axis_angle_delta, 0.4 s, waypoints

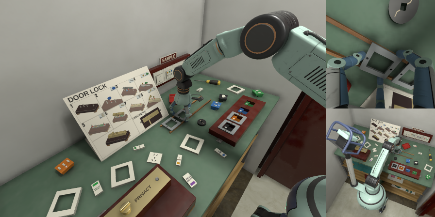R 609 -2 17, 1 0 -100, -10 100 0, 81, tips 0 -46 146, 43 23 146, -44 23 146. Base. Camera 160 465 547, 64 -48 -60, -63 -77 -6

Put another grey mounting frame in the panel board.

position: -0.1 -0.1 2.0; rotation: -0.33 0.94 -0.07 0.4; gripper: 6.6; thumb: 0.0 0.4 0.0; index: -1.2 -0.4 -0.1; middle: 1.3 -0.4 -0.1
base: 0.1 0.0 0.0
